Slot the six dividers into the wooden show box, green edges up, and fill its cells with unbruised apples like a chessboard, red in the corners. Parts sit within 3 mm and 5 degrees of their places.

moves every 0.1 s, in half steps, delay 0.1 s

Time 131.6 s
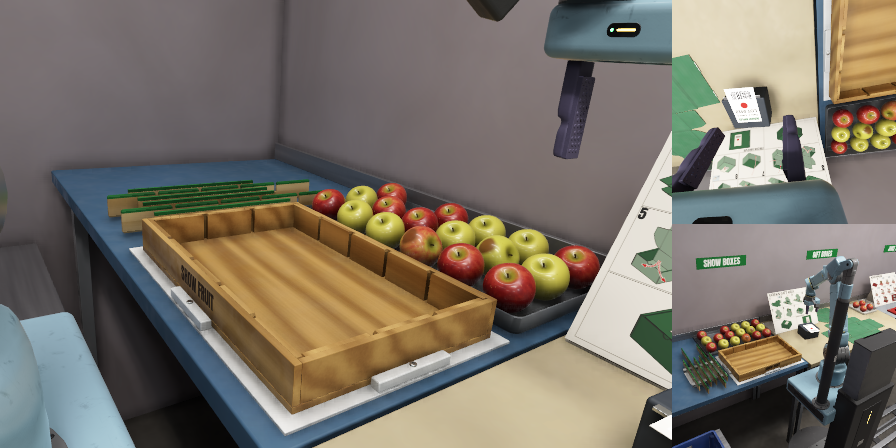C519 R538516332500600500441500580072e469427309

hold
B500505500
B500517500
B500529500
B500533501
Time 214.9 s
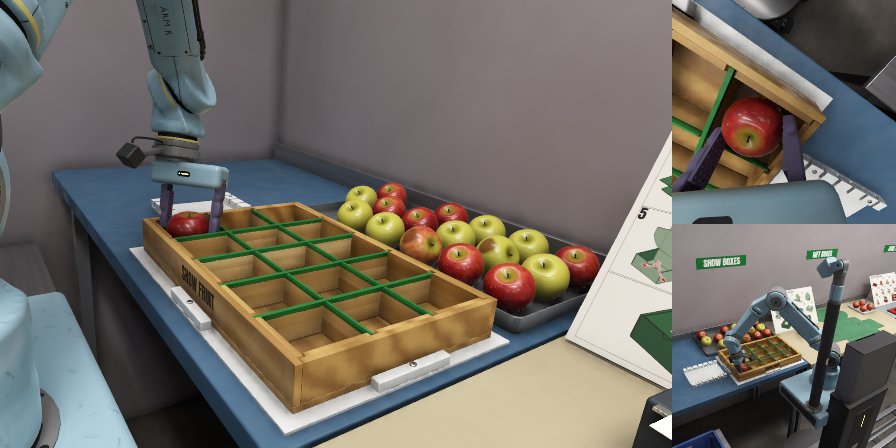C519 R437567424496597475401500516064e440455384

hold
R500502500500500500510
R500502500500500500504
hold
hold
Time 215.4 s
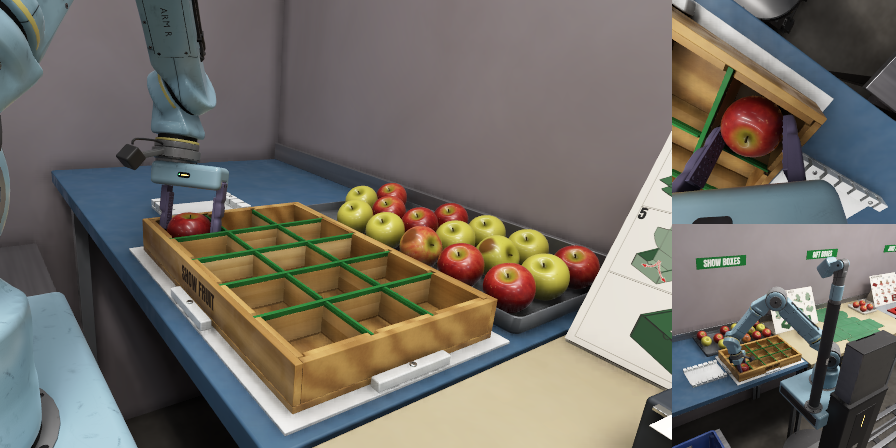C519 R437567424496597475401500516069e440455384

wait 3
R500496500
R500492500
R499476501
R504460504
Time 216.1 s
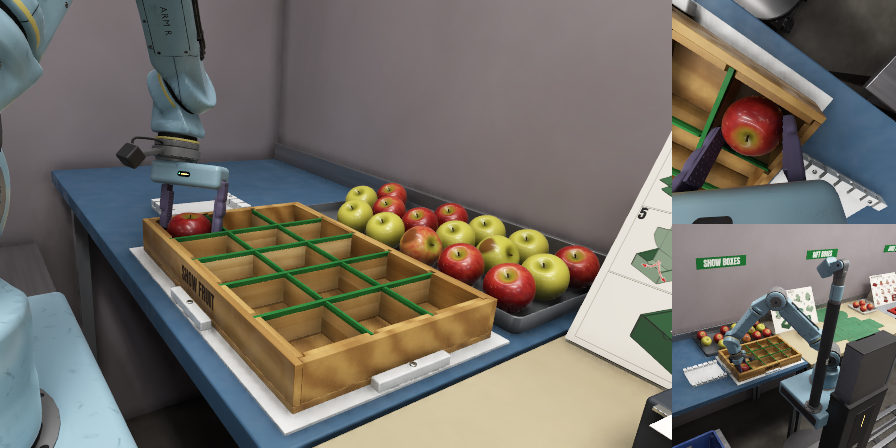C519 R437566424496597475401500516068e440455384

R529462520506500495500
R558476536512500489504
R580492551515500486500
R588498557518500484500
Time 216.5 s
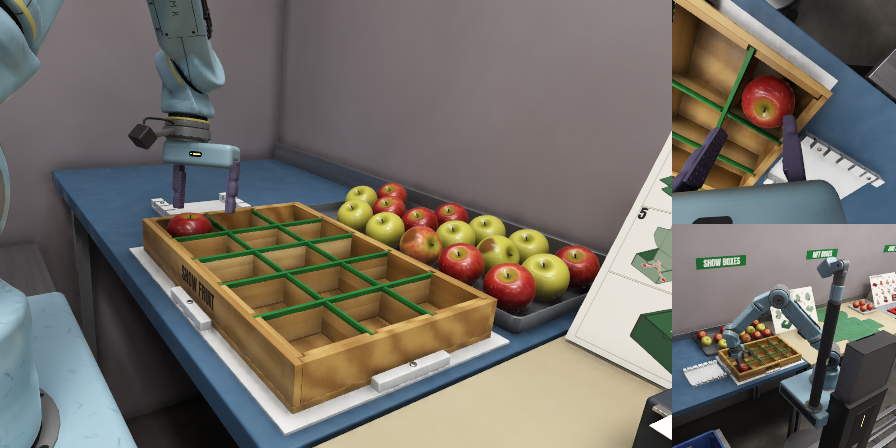C519 R444559429500598479401503516070e441452381

R592502562519500482500
R592500562521500481500
R594500560522500482500
R595500562522500482500
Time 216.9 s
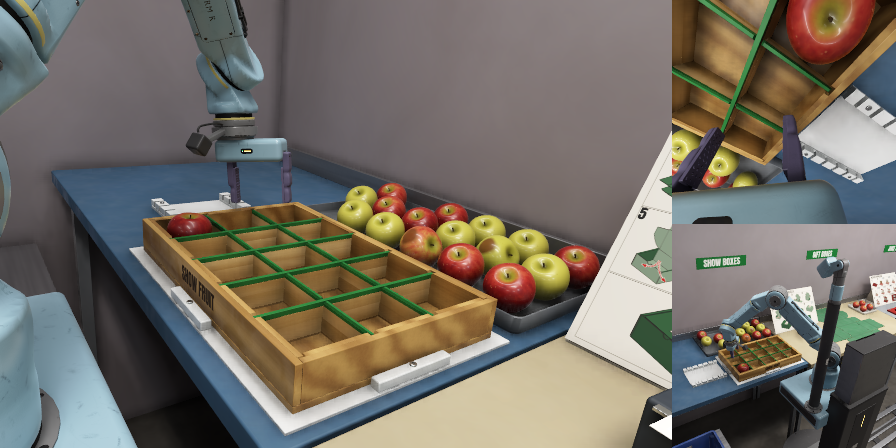C519 R461559440510599491402512516072e445456384

R592500562519500482500
R590502559519500482500
R583504554519500485500
R572506545517500487500
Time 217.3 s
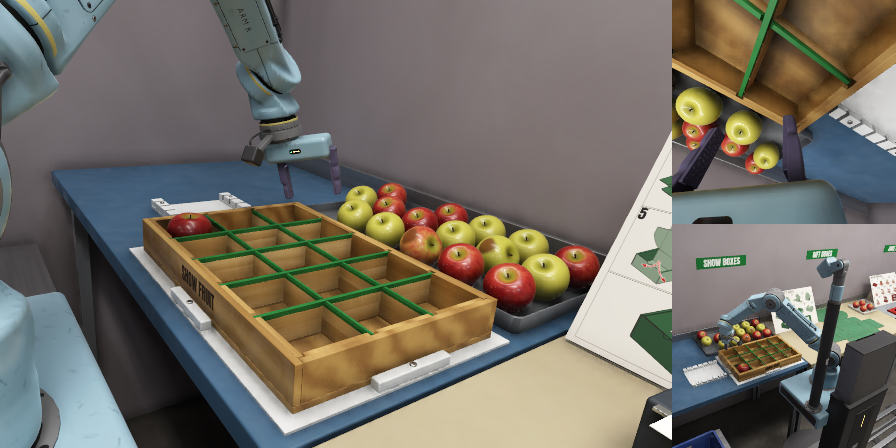C519 R483559455525597507405523519072e450462388

R552510536510500490500
R536512527506500495500
R522510515
hold
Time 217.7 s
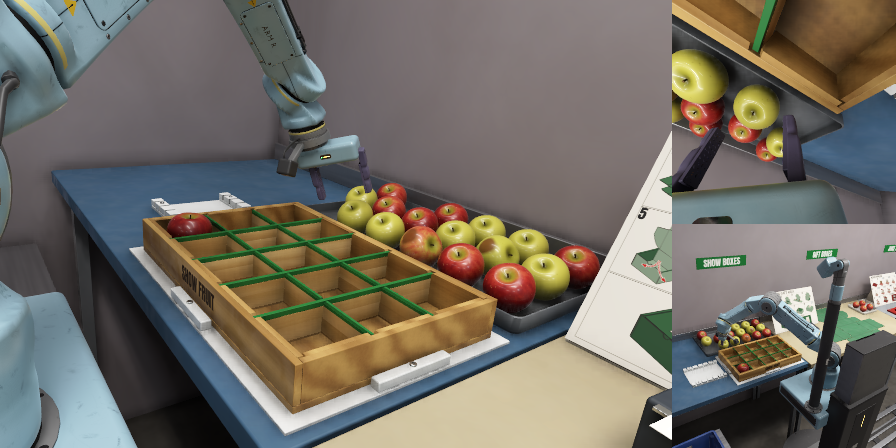C519 R495560462531594515406528521072e454468392

hold
R500500500
hold
hold
hold
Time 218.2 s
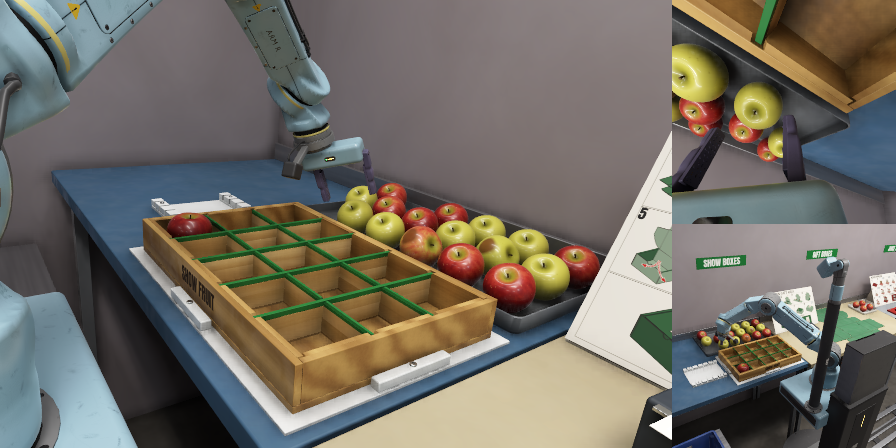C519 R497561463532594515406528521072e455469392

R506516503
R510532505
R514542506
R515540505
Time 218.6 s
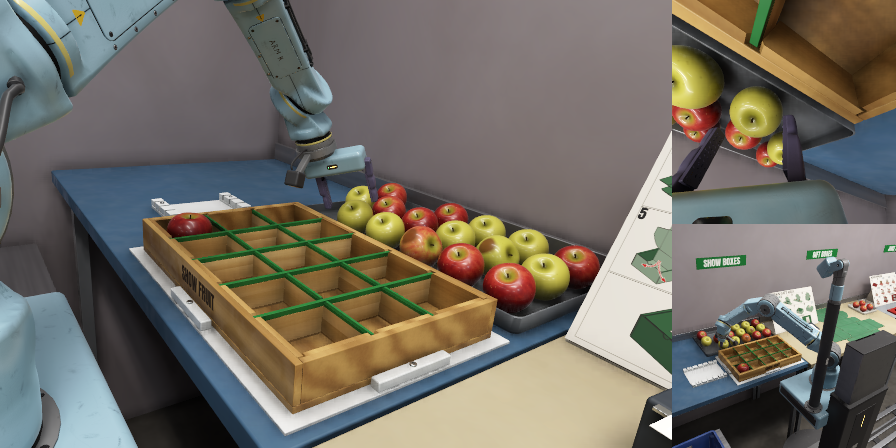C519 R498566464532594515406528521072e456471393

R514528503
R508514503
R503504500
hold
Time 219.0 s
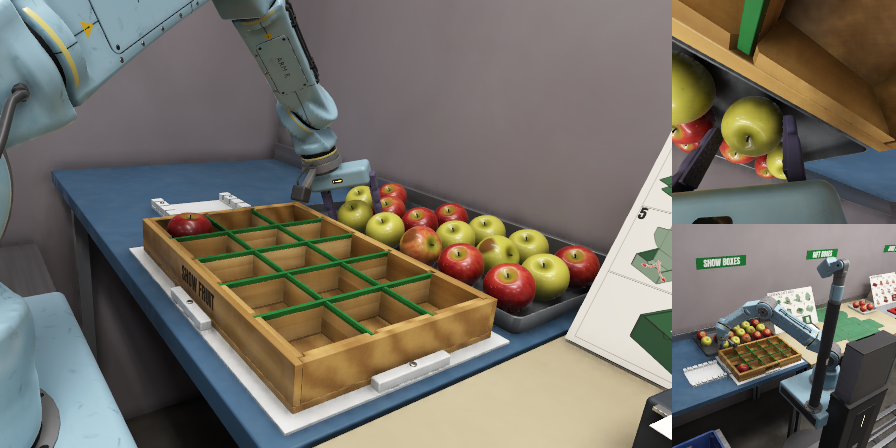C519 R501571465532594515406528521072e458476396

hold
R500500500500500500490
hold
hold
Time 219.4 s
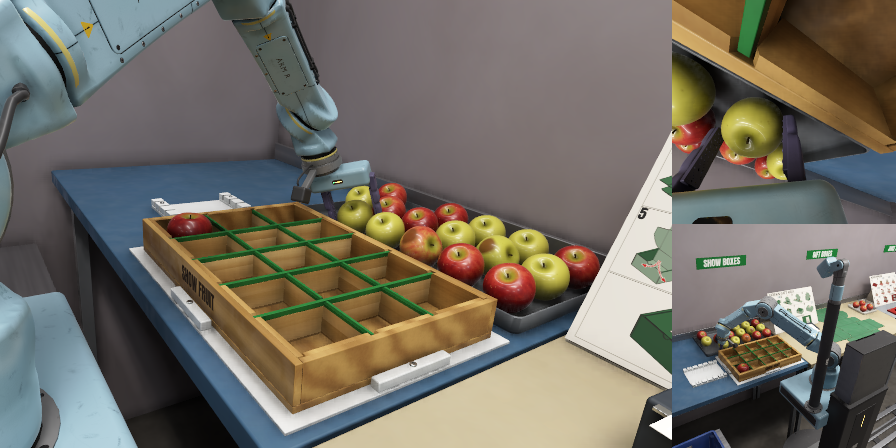C519 R501571465532594515406528521067e458476396

hold
hold
R500500500500500500496
hold
hold
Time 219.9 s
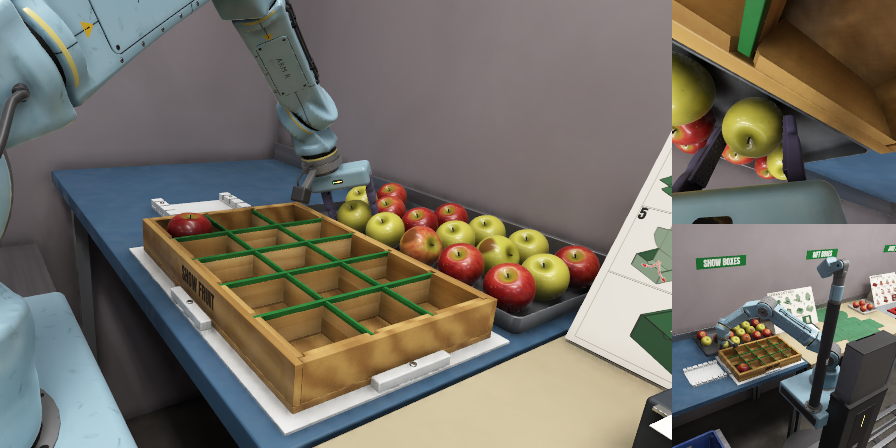C519 R501571465532594515406528521065e458476396

R500480500
R499458499
R493428493496500504500
R482414481490500510500
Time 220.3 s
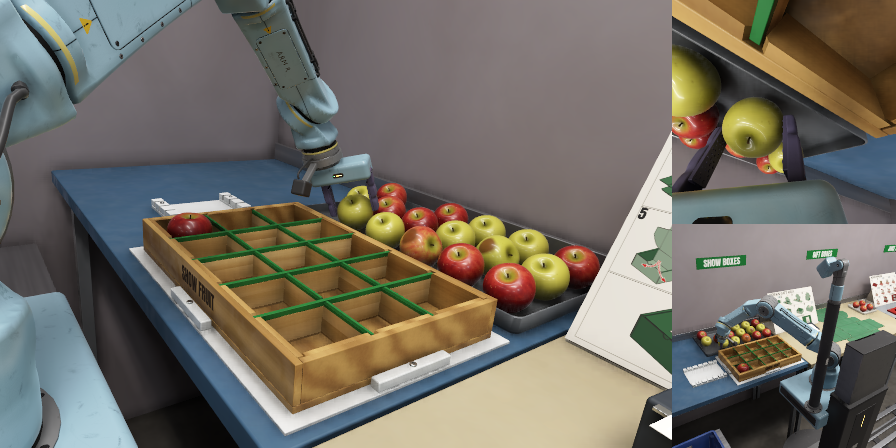C519 R501566465532594516406528522064e458473394

R463424460487500512500
R444444440485500511500
R432472427484500512500
R428490422484498515500
